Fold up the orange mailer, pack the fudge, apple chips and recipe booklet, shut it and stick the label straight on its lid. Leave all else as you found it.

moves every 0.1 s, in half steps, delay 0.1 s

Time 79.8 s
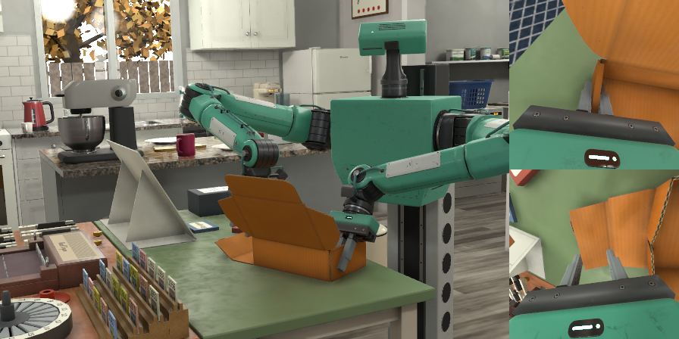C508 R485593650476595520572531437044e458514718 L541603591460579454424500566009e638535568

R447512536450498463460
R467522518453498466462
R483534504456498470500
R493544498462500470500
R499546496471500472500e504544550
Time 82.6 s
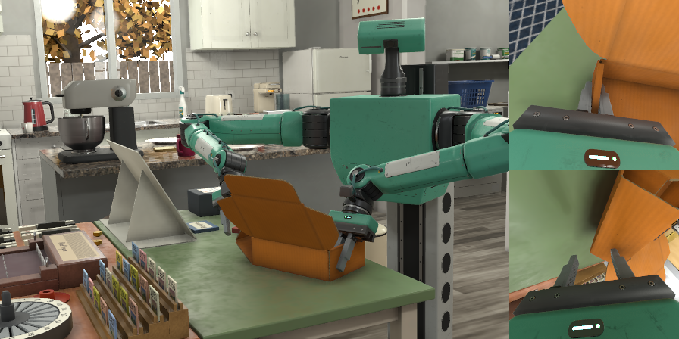C508 R489590639510563423588458477058e451539766 L540603592460579454425500566009e638535568

R546500454489502523500e496538425
R543502457502510516500
R539502466518518508495
R526508479533530508500
R514512490540540513494
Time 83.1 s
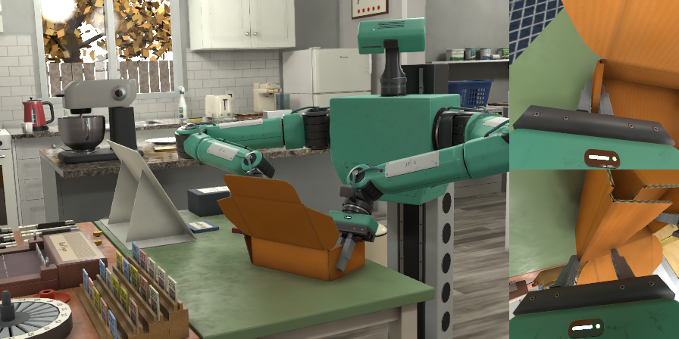C508 R501589627493564424591473469053e450543739 L540603592460579454425500566009e638535568

R509520496539546517500e525470364
R504530501536544520494e533478373
R499540504524530515500e524500420
R494546508513516509494e513516462
R492540510
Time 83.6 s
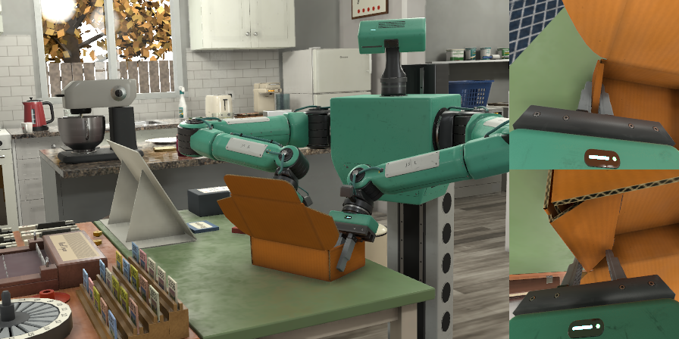C508 R502597626461579452577498436035e456541714 L540603592460579454425500566009e638535568

R496528507502502501494
R495518505500500500500
R493514506500500500494
R491510506
R493506506502500500494
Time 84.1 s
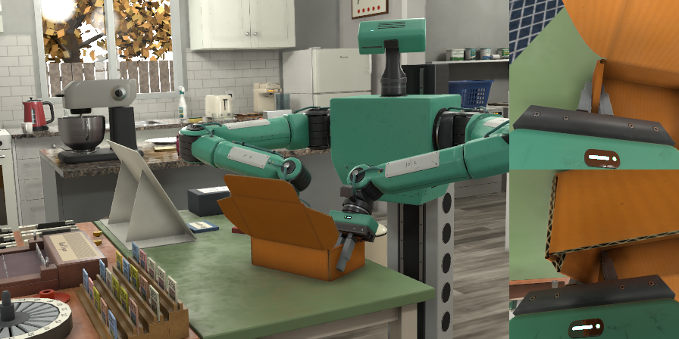C508 R501602627460578453576499435024e456543714 L540603592460579454425500566009e638535568

R493506506
R495504503500500500494
hold
R499502502500500502496
hold
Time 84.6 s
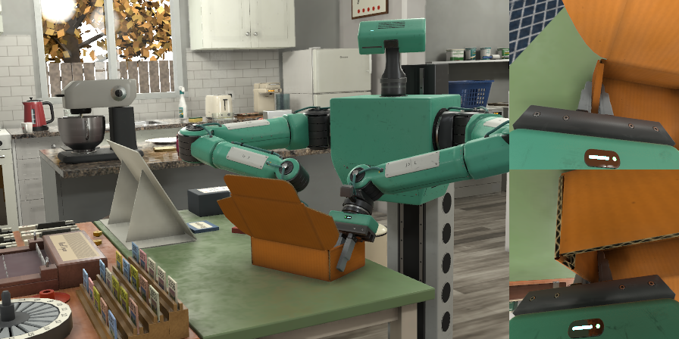C508 R500603628460579453575499434013e456544715 L540603592460579454425500566009e638535568

R500502500500500500497
hold
R500502500500500500497
hold
hold
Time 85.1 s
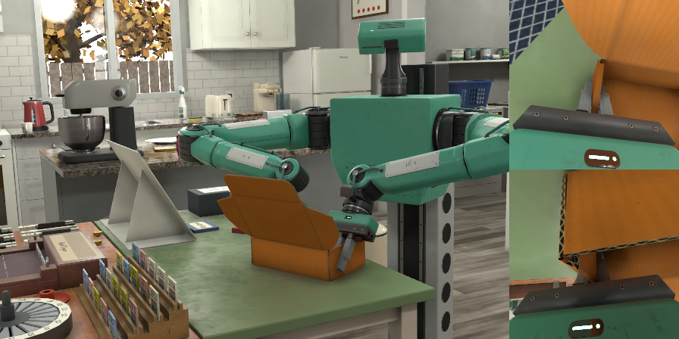C508 R500603628459579454576500434008e456543715 L540603592460579454425500566009e638535568

R500516498
R499530496
R497540497
R497546497
R495548497
R497548497500500500505
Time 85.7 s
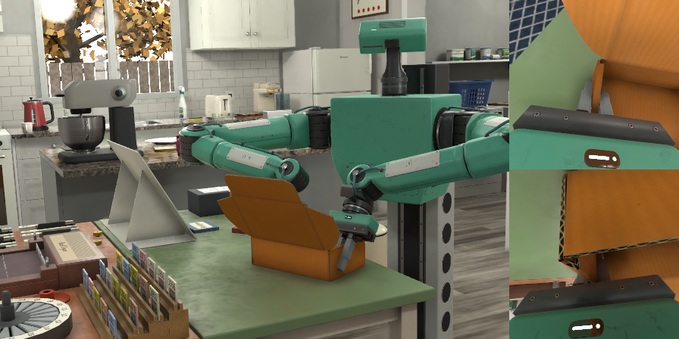C508 R500603628459578453576500435008e456544715 L541603592460579454424500565009e638535568

hold
R493536498498502500507
R490536494e503514495
R488540493
R488540493
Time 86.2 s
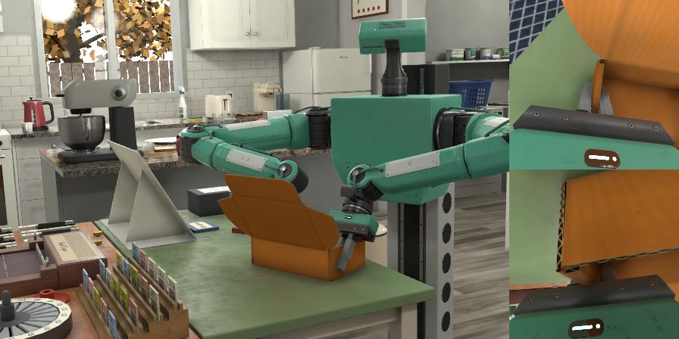C508 R501605628462581455576499435020e456544715 L541603592460579454424500565009e638535568

R488536493496502507508
R489512497
R491490498
R493486498
hold
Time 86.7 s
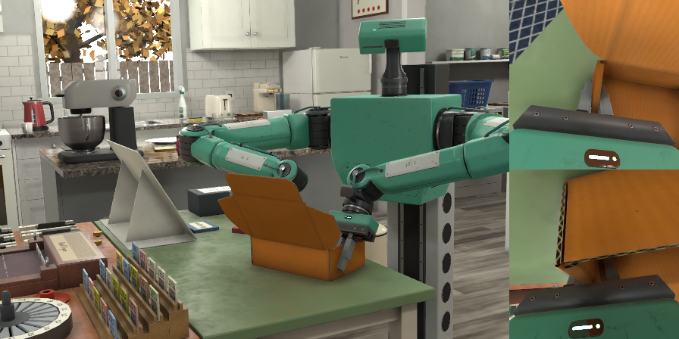C508 R500605628462581456576500435028e456544715 L540603591460579453424500565009e638535568

R500494502
hold
hold
hold
hold
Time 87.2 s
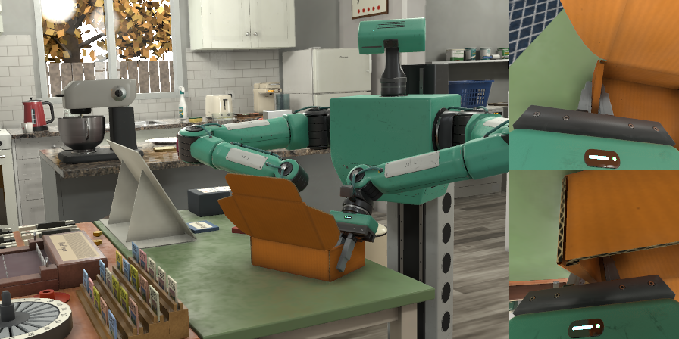C508 R499603628459579454575500434028e455544715 L540603591460579453424500565009e638535568

R499500502
hold
hold
hold
R503486505515500486500 L501508504500502500519
R506472509534500471500e500466498 L501504504
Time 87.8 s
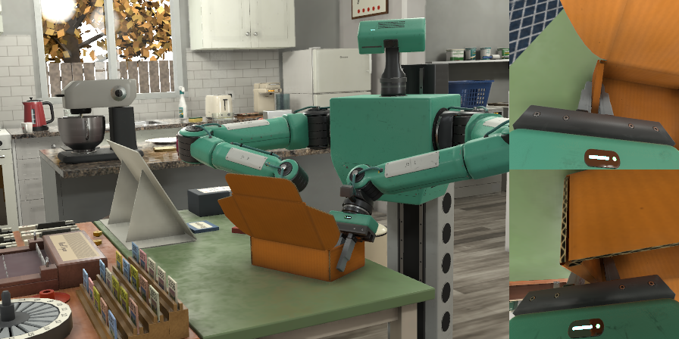C508 R499603628461580455575500434028e455544716 L540603591460579454424500565009e638535568

R509462510542500463500e501462494 L500482502
R513460511544500461500 L498452500
R513462513545500458500 L499422502
R512460516542498461540 L502406501500500500540e515448504
R502450524525494475540e500482502 L513418493503508495540
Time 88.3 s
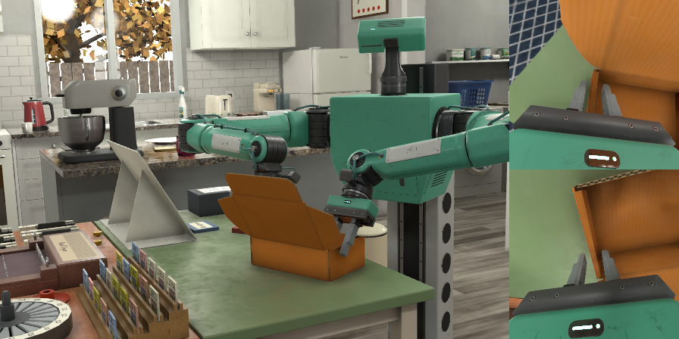C508 R502592631496600496576500435028e456536713 L540589591460579454425500566050e641526569

R491444541508488492540 L525442486508520490540
R477460574502474500533 L538460480516536480531
R465484601500462502500 L546470477524550472500
R455502612500454502500 L547470472527556469500
R454512614500452500500e482512622 L553468471525558467500
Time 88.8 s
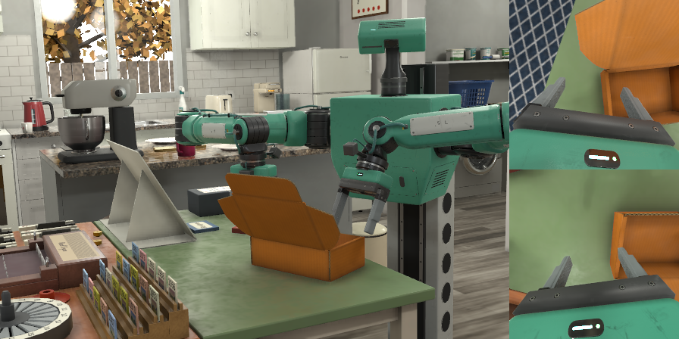C508 R495584652500600499591500458083e451534733 L551577585465592482453500588099e660520571

R454516614500452500500e490512628 L550470467525558467500
R455516614500454502500e499510630 L542472463525558469500
R455516614500454502500e509514630 L527476450523556478500
R455516614502454501500e519512631 L511480434519552487500e483500496
R454516614502456501500 L488484418515550494500e444506491
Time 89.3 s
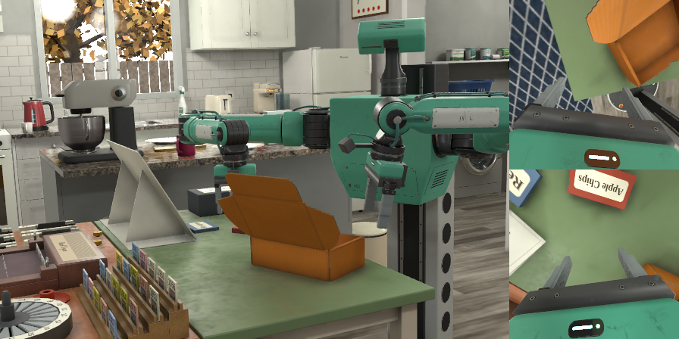C508 R484588679500600499600500497083e450536763 L559571574486598514498486599099e662520571

R455516612500456502500 L470490409512548497500
R460514598500460500500 L461494407512548497500
R468510582502466500500 L462494404512546499500
R480506554502478501500 L465494408510544500500
R491502529500488502500 L470496419508540500500
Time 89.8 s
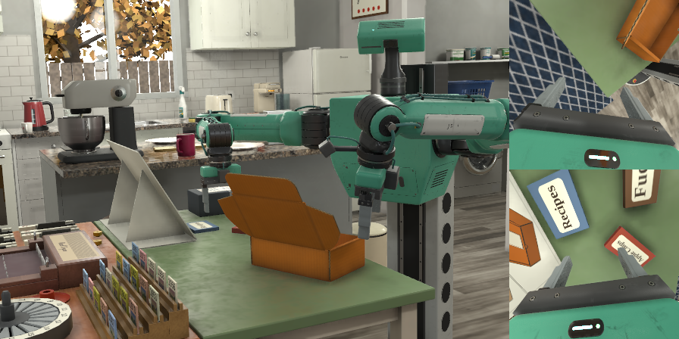C508 R473592705500600500595500532083e461538796 L551568549498595531540473587099e641523569

R497500511 L478498444506528499500
L488498468502516500500
R502498501 L497498486498508500500
hold
hold
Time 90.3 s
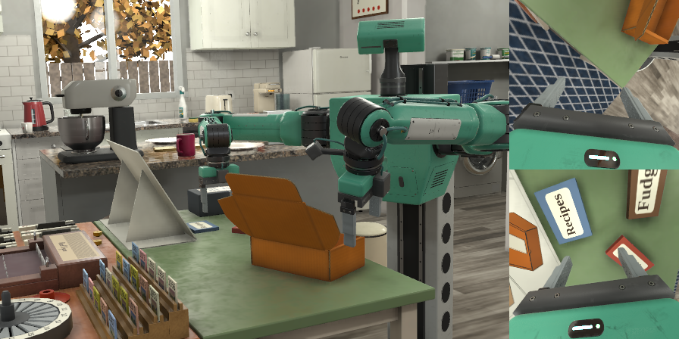C508 R472593708500600500594500535083e463539800 L546567538504594535557469576099e621524572

hold
hold
hold
L504498501e492494502
R504498499
L505496503
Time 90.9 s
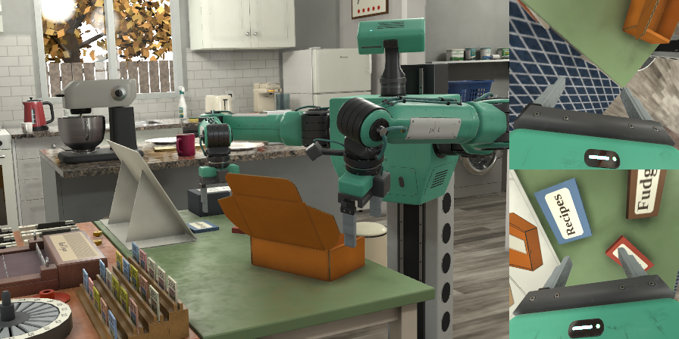C508 R473593707500600500594500535083e463539800 L546567538504594534556469577099e621524572

hold
hold
hold
B496500498
B484499494
L503498503500500500500 B468498487
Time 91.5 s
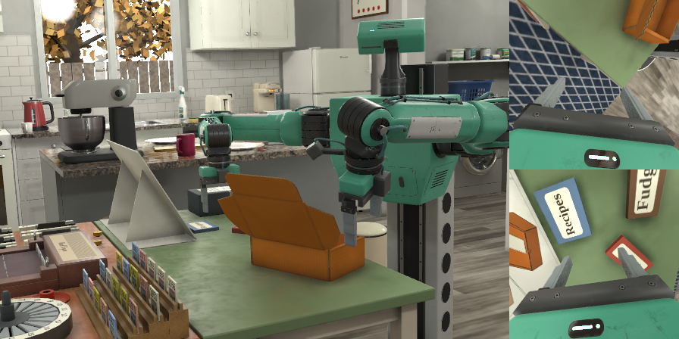C508 R473593708500600500594500535083e464539801 L546567538504594535556469577099e622523572

B455498482
L507490511 B450498481
B453497482
B464498485
B480499491
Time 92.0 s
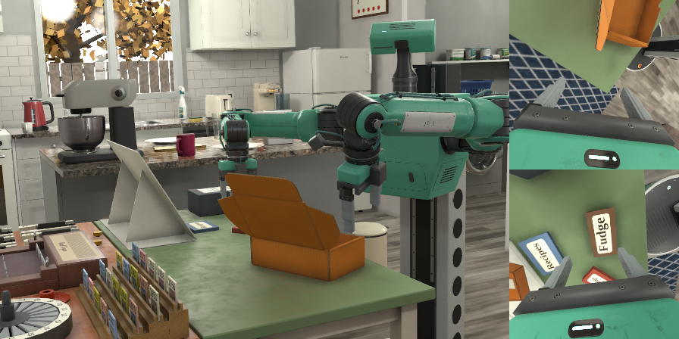C508 R488592737499600499596501529083e486539831 L550566563506594534562470573099e627523592

hold
hold
hold
hold
hold
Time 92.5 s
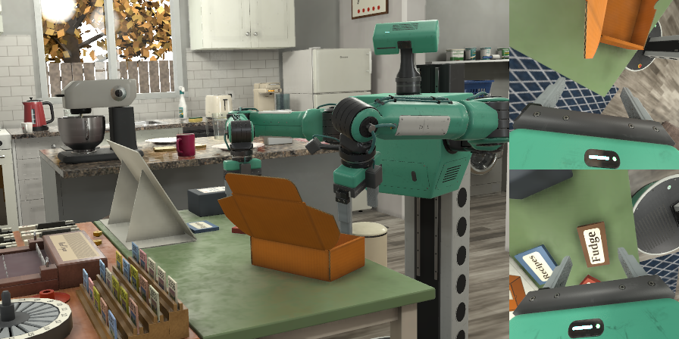C508 R489593739500600500596500528083e487539832 L549568564507594534562469572099e627524593

hold
hold
hold
hold
hold
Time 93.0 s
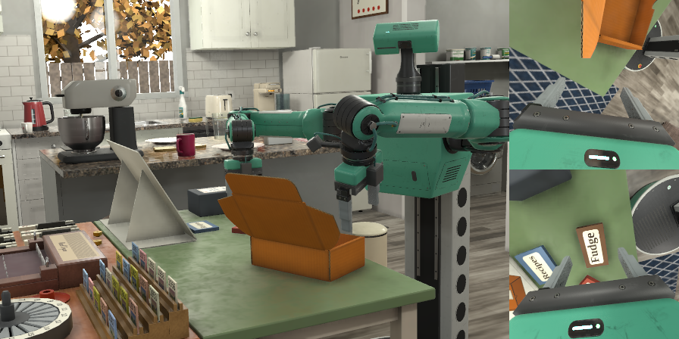C508 R489593740500600500596500528083e487539833 L550567565507594534562469572099e627523593

R503522495500500500497
R502546491500498500500
R500554492500498500497
R501550496
R502542500500500500497
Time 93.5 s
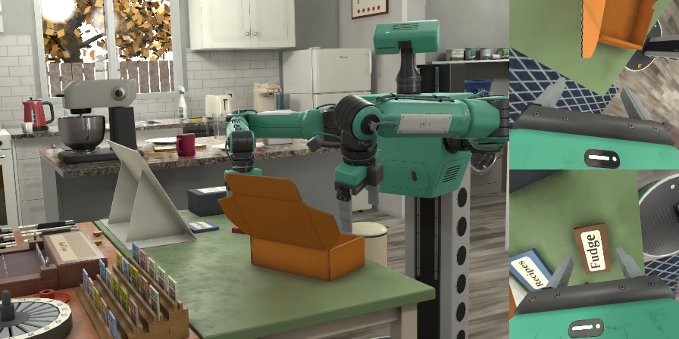C508 R489602738500600500596500529077e486540831 L550567565507594534562469572099e627523593

R502532501
R502518500500500502497
R502504500
hold
R502498501500500500497
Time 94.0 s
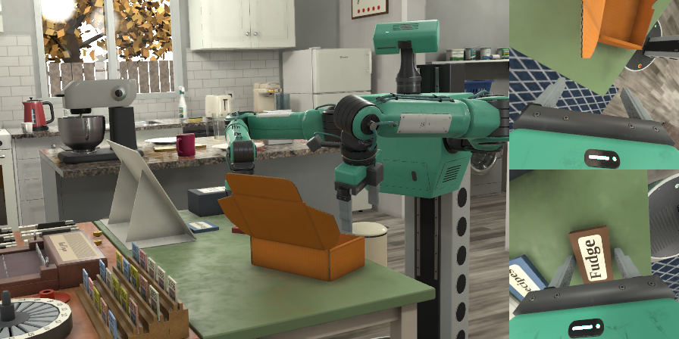C508 R489608738500600500596500529071e485542830 L550567565507594534562469572099e627523593

R502496500
R502496500500500500497
hold
R502498501500500500497
hold
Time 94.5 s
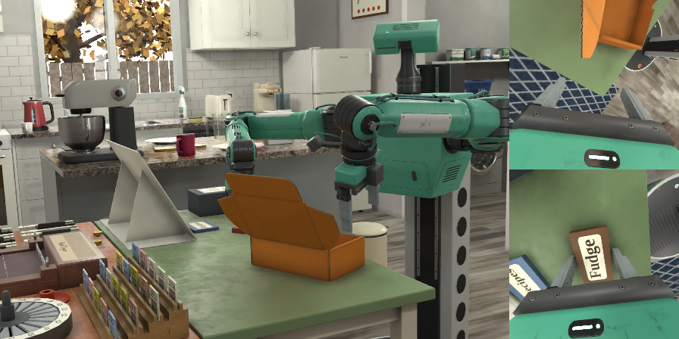C508 R489608738500600500596500529062e485542830 L550567565507594534562469572099e627523593

R502498500500500500497
hold
R500498500500500500497
hold
R502498501500500500497
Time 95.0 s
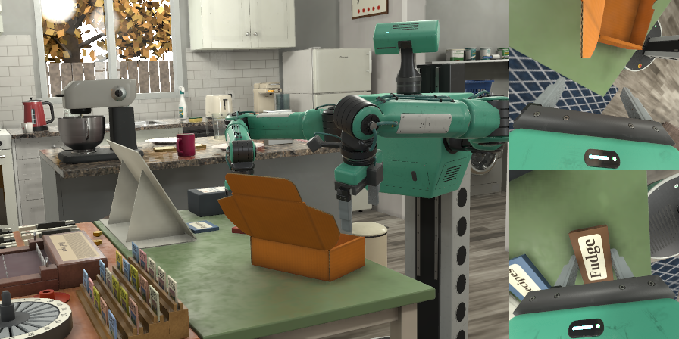C508 R489608738500600500596500529056e485542830 L550567565507594534562469572099e627523593

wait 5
R502498501
hold
hold
R502474501
R504444499
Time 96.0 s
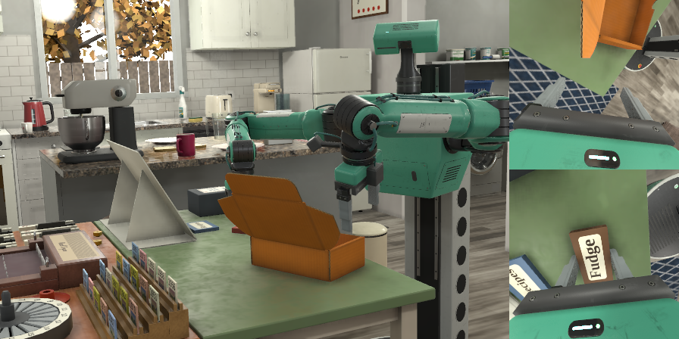C508 R490608738500600500596500529055e486542830 L550567565507594534562469572099e627523593

R504412493
R507394480498502500500
R517410444498514500500e462480437 Le492504502
R527442407500526500500e444478394
R530472386502530500500
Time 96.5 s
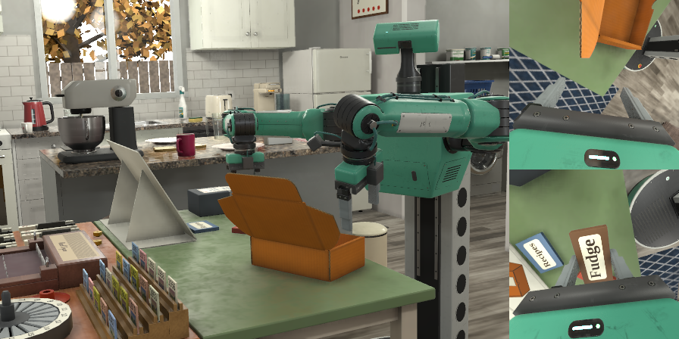C508 R492586730499600499598501522055e482538825 L550567565507594534562469572099e627523593

R532492379501530498500
R536500378500532498500
R537500380498532500500
R535500380498530500500e485490364
R532500379498530500500
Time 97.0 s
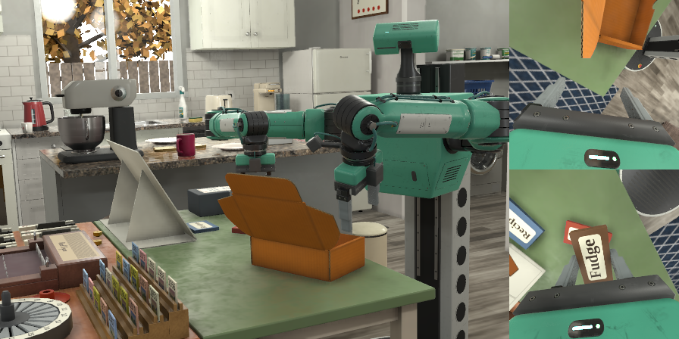C508 R500584697500600501600500492055e470536788 L550567565507594534562469572099e628523593

R532500379498532500500
R533502381500532500500
R533502381500530500500
R533500381498530500500e530496379
R531500381498532500500e538498384
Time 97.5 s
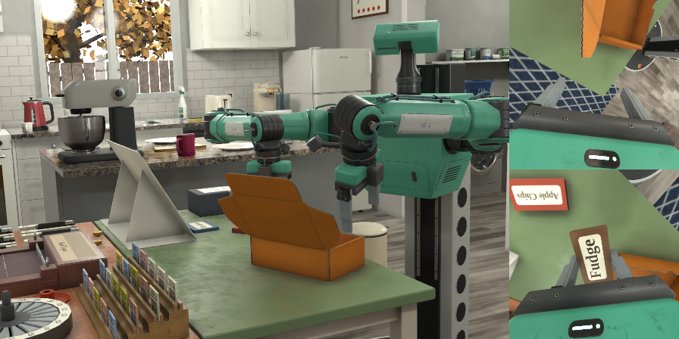C508 R509585664500600501593500464055e472534752 L550567565507594534562469572099e628524593

R531500381498532500500e545498388
R529502384498530499500
R527500391498528500500
R521500417498522500500
R514500447498514500500
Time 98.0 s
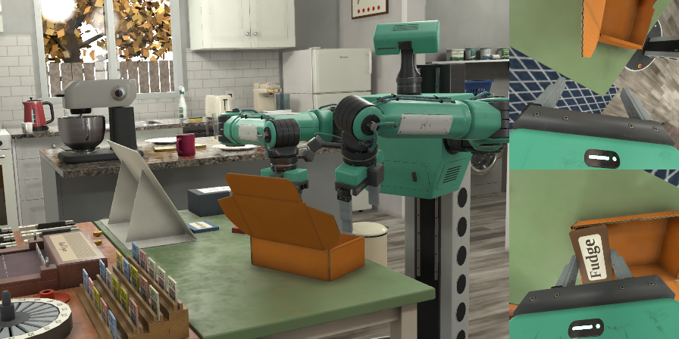C508 R517585632500600501579501439055e485534722 L550567565507594534562469572099e628524593

R505498470498508500500
R502498483498506500500
R501498494
hold
R499496502
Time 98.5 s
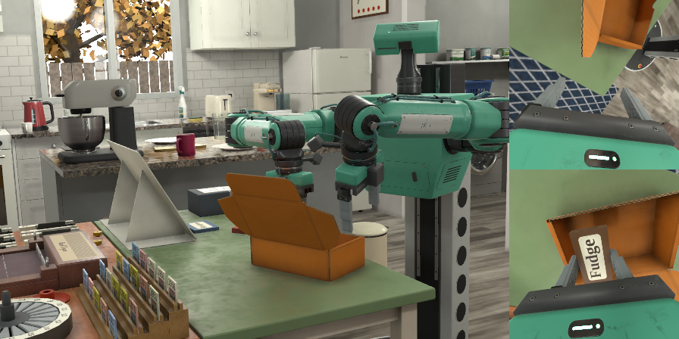C508 R518585625500600500575500434055e491534714 L550567565507594534562469572099e628524593

hold
hold
hold
R497498505
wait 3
R500514502
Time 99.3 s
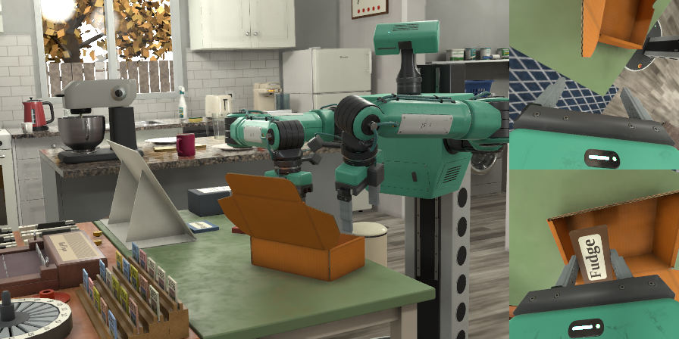C508 R518586625500600500575500434055e490534714 L550567565507594534562469572099e628524593

R500536502
R498558500e503526495
R498570500
R499564502
R500552502
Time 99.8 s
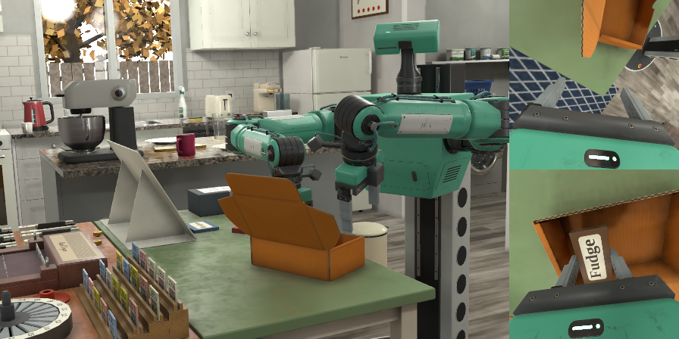C508 R517597625500600500575500434055e490539714 L550567565507594534562469572099e628523593

R500536502
R500528502500500500514
R500514502
hold
hold
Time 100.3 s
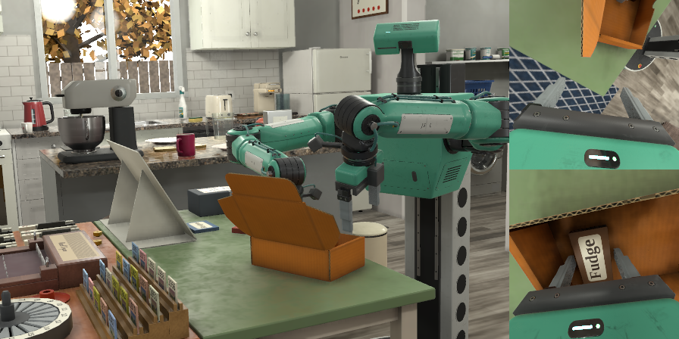C508 R517608625500600500575500434069e491545713 L550567565507594534562469572099e628523593

hold
hold
R501474504
R501444504
R499410502e498454500
R496394509500502500513e497442505
